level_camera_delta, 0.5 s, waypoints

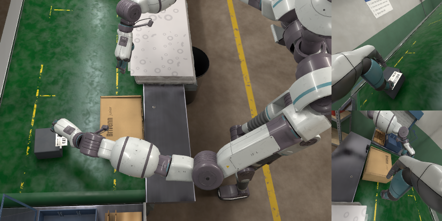R -81 1244 986, 0 100 3, -27 3 -96, 30, tips 21 23 153, 22 93 155, 8 55 93. L -335 1343 669, -35 91 21, 78 41 -47, 37, tips 22 -18 153, 21 -98 155, 9 -54 93. Base. Camera 1480, 7 85 52, 100 -8 0

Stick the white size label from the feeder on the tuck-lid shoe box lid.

R500500500500500500499t500500500i500500500m500500500 L497546500500500500501t500499500i500500500m500500500 B500500500
